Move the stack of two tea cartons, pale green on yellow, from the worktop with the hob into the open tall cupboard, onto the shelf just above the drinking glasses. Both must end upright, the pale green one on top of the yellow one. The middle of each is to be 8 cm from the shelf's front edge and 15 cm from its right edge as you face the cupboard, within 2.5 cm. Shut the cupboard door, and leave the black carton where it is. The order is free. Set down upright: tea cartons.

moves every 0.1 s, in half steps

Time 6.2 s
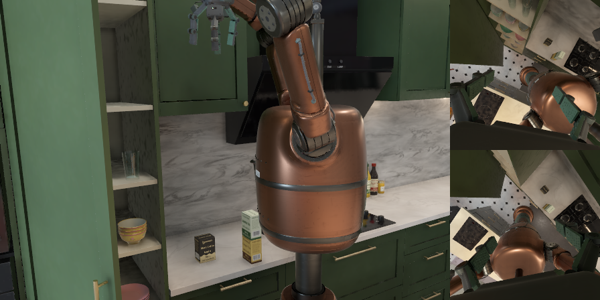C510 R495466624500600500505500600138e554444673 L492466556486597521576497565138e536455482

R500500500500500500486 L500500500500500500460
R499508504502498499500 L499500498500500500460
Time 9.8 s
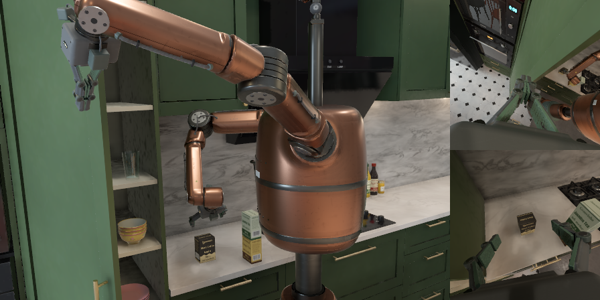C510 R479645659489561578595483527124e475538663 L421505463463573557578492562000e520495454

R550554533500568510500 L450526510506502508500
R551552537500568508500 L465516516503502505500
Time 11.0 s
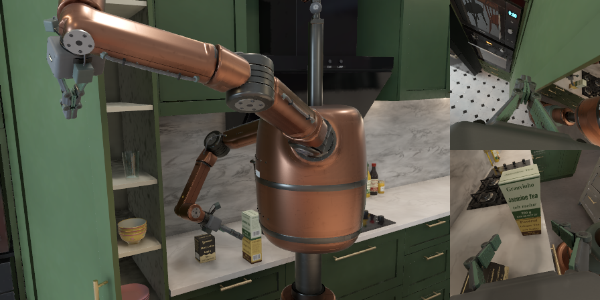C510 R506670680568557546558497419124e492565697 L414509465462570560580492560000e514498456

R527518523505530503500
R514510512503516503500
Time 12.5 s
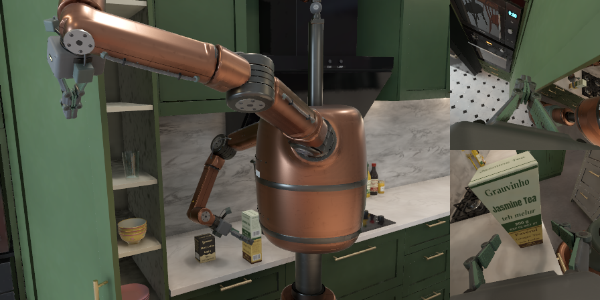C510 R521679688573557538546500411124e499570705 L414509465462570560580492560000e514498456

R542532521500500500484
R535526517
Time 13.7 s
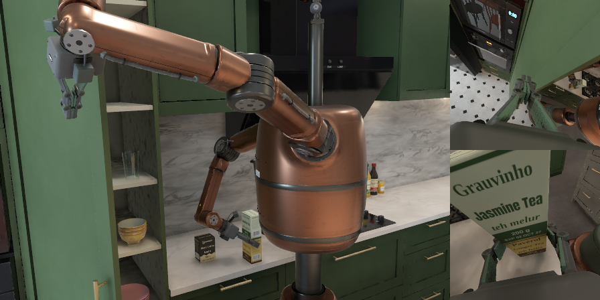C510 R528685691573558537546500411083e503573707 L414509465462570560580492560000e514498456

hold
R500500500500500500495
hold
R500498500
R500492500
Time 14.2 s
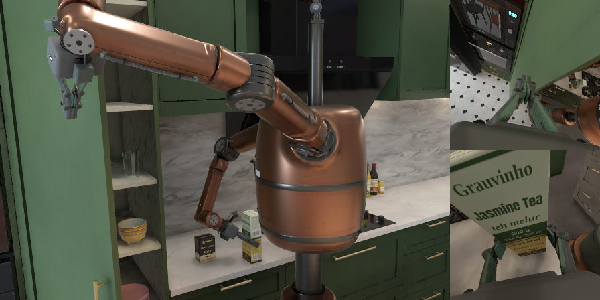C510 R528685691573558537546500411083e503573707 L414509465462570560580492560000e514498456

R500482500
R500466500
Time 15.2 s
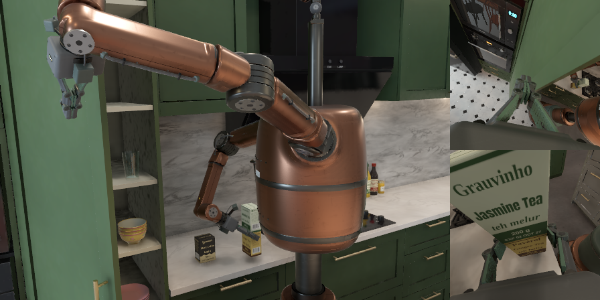C510 R528676691573557538546500411083e503567710 L414509465462570560580492560000e514498456

R491494494500494500500
R481488487500488500500
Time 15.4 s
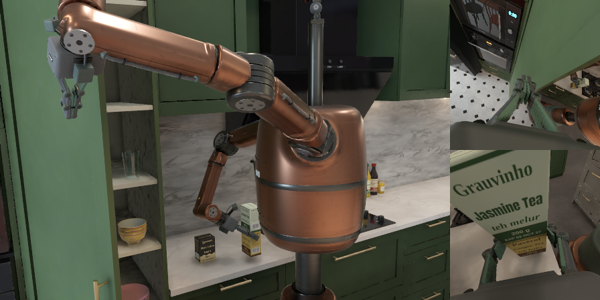C510 R527675691572557539548500412083e502567710 L414509465462570560580492560000e514498456

R472484481500480500500
R459476474500472500500
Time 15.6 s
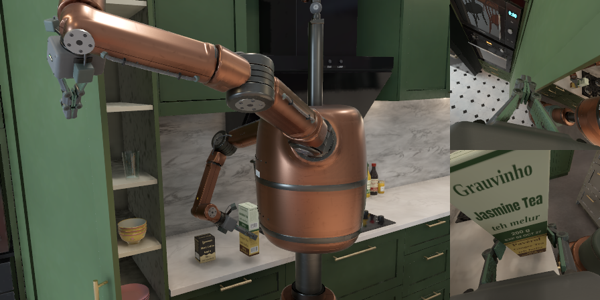C510 R524674689569557544553500415083e500566708 L414509465462570560580492560000e514498456

R453472466500466500500
R442466461500462500500
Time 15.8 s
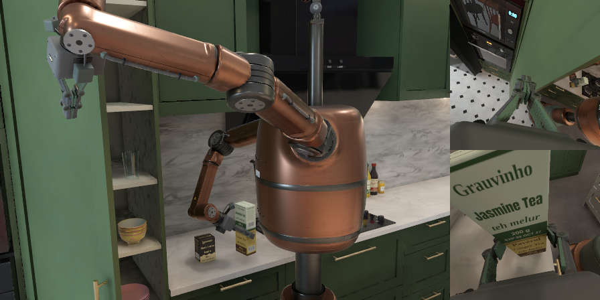C510 R519671686564558551562500422083e497565704 L414509465462570560580492560000e514498456

R438462458500458498500
R436460458500456498500
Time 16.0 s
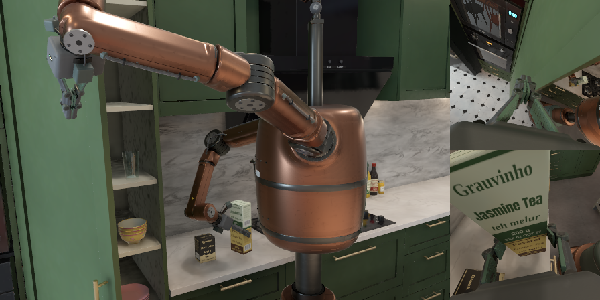C510 R514668682557557559573500431083e492564698 L414509465462570560580492560000e514498456

R436458458500454500500e450472426
R436456458500454500500
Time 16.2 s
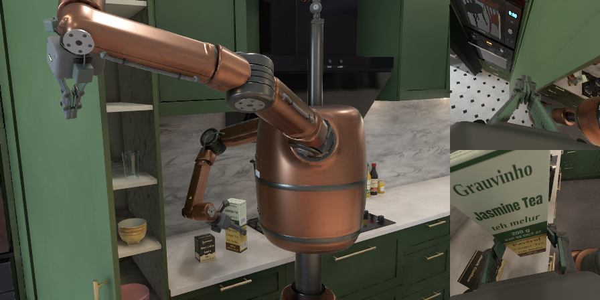C510 R509665679550557565579500439083e488562692 L414509465462570560580492560000e514498456

R437454456500454500500
R439454456500456500500
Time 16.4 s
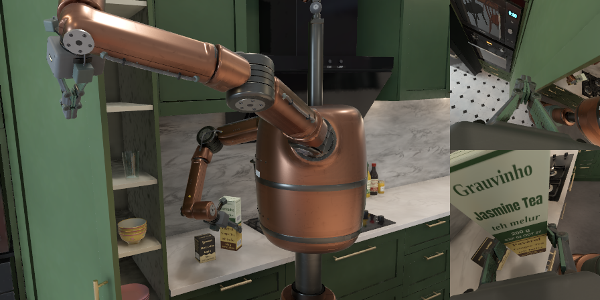C510 R502660674537558573589500455083e484558685 L414509465462570560580492560000e514498456

R439452456500454500500
R439450456500454500500
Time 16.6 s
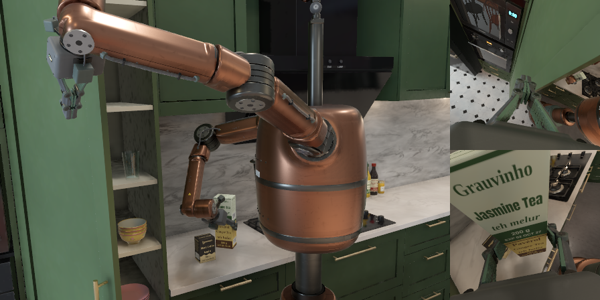C510 R496656670526558577595500469083e481555679 L414509465462570560580492560000e514498456

R439448454502454500500
R439446454502456500500
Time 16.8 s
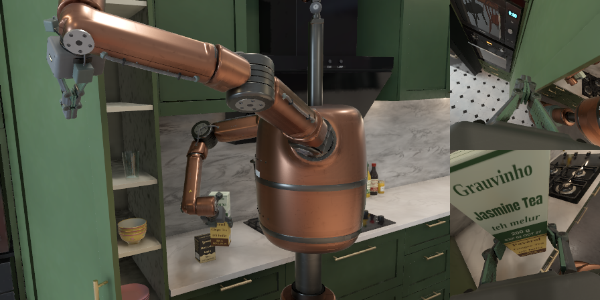C510 R490651666514557581598500483083e478551674 L414509465462570560580492560000e514498456

R440444452500456500500
R442440451500456500500
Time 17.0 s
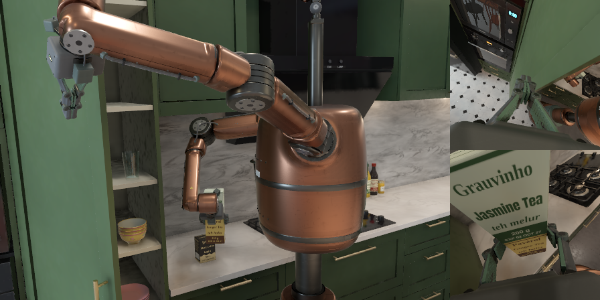C510 R485646662503558582600500497083e476547669 L414509465462570560580492560000e514498456

R442438449500454500500
R443434447500454500500
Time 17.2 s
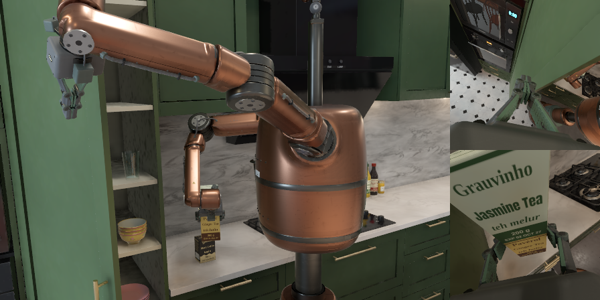C510 R479641657491558581599500512083e475542664 L414509465462570560580492560000e514498456

R444430443500454500500
R445422437502456500500
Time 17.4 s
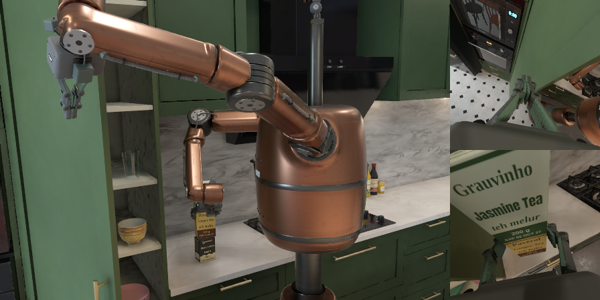C510 R474634651479558579597500526083e474536660 L414509465462570560580492560000e514498456

R449416432502456500500
R453408425502458500500e507396430
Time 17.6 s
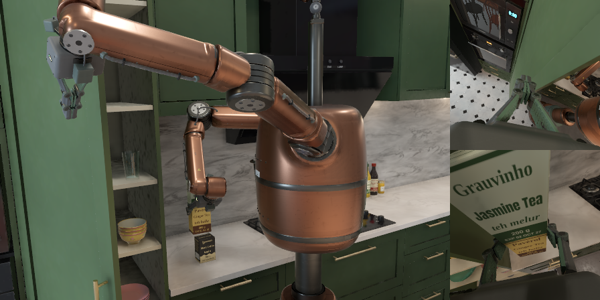C510 R471629647471557577593500536083e474529655 L414509465462570560580492560000e514498456

R457404422500460500500e515388432
R461398423500464500500
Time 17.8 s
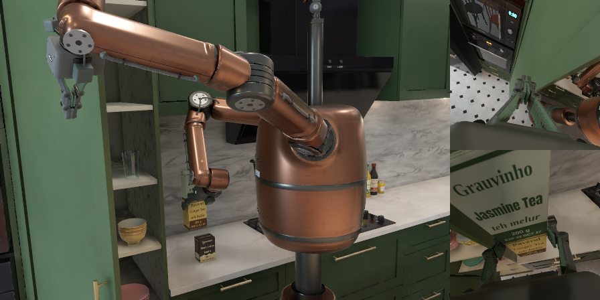C510 R466620640461557572588500548083e475518648 L414509465462570560580492560000e514498456

R463398423500468500500
R462394427500474500500
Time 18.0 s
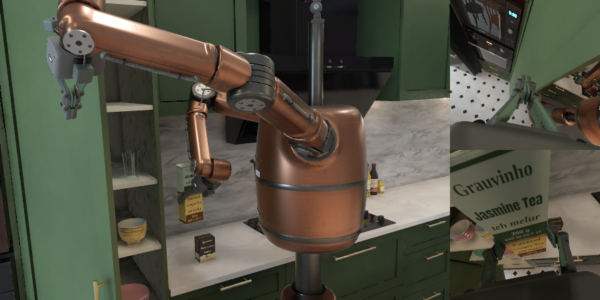C510 R462608630452558566581499559083e477509646 L414509465462570560580492560000e514498456

R459394430500478502500
R456392436500482502500
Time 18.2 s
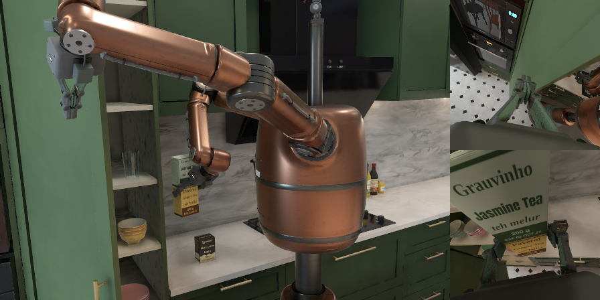C510 R459601626449558564578499563083e480502644 L414509465462570560580492560000e514498456

R456392438500484502500
R455390442500488500500
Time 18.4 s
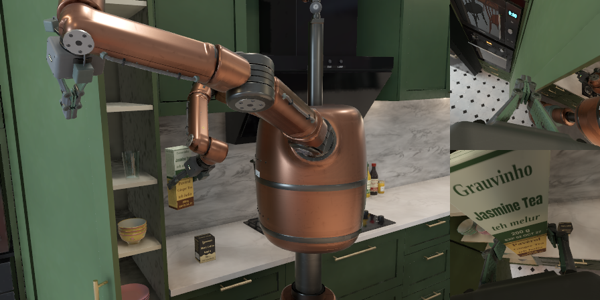C510 R454589619445558560573500568083e483495644 L414509465462570560580492560000e514498456

R454388445500488500500
R448386452501490502500
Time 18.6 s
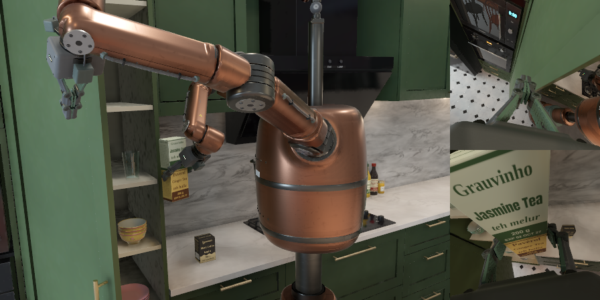C510 R450579613443558558571499570083e486489644 L414509465462570560580492560000e514498456

R447386456501492502500
R448384460500494502500
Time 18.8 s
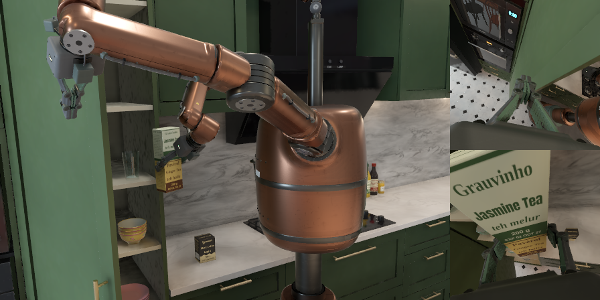C510 R445568609442557557570499572083e489484644 L414509465462570560580492560000e514498456

R450382461500494502500
R451380463500492502500
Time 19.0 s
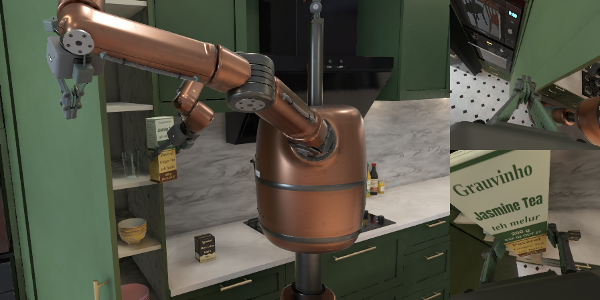C510 R441560607441558556569499573083e491480645 L414509465462570560580492560000e514498456

R450380467
R452380470500494502500
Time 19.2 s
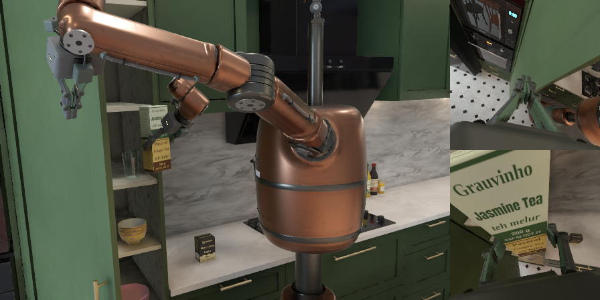C510 R435547603440558555567499574083e494477645 L414509465462570560580492560000e514498456

R455380473500494502500
R459386475500492502500
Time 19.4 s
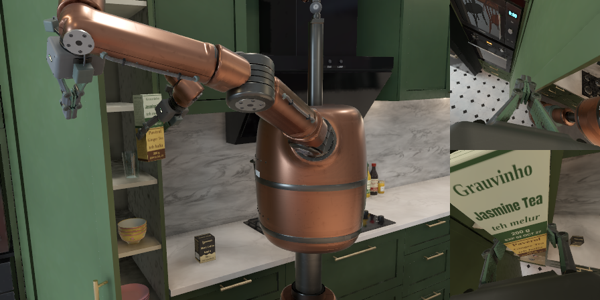C510 R431536600439558554566500575083e496474644 L414509465462570560580492560000e514498456

R464394481
R470410487501496502500
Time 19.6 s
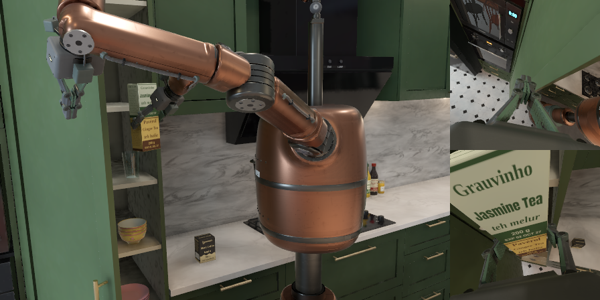C510 R428529599438558553564500576083e498471644 L414509465462570560580492560000e514498456

R476428490501496502500
R483450494
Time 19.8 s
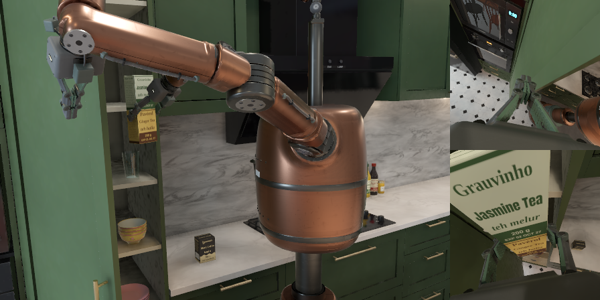C510 R425521597437558552564499577083e500470643 L414509465462570560580492560000e514498456

R491468496
R496482499
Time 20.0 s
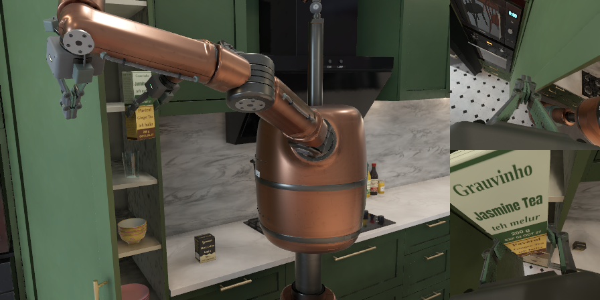C510 R425518597437558552563500578083e500469642 L414509465462570560580492560000e514498456

hold
hold
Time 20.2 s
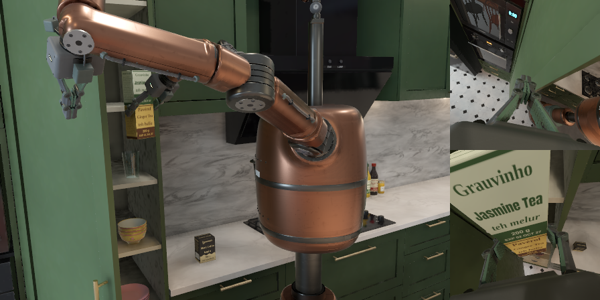C510 R424518597437557552563500578083e500469642 L414509465462570560580492560000e514498456

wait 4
R503498503
hold
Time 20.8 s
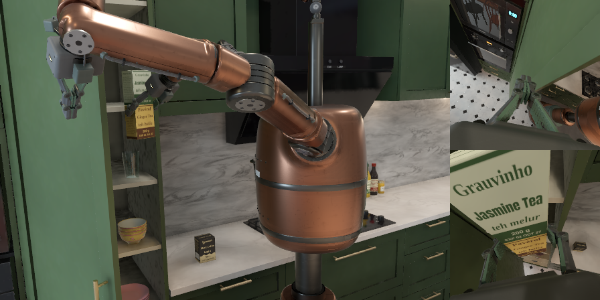C510 R424518597437557552563500578083e500469642 L414509465462570560580492560000e514498456

hold
hold
R500492500
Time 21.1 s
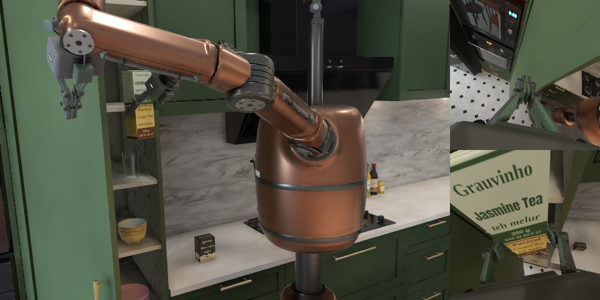C510 R425518597437557552563500578083e500469642 L414509465462570560580492560000e514498456

R496484499
R492468498500498500500
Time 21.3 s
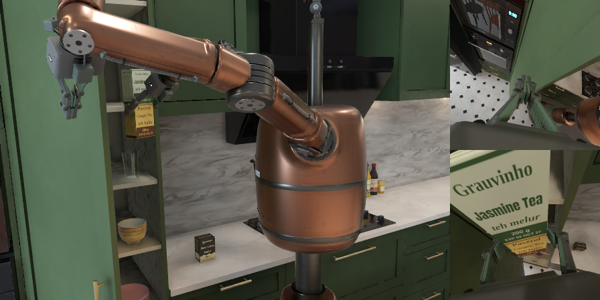C510 R424516597437557552563499578083e501469642 L414509465462570560580492560000e514498456

R486452497
R483432496
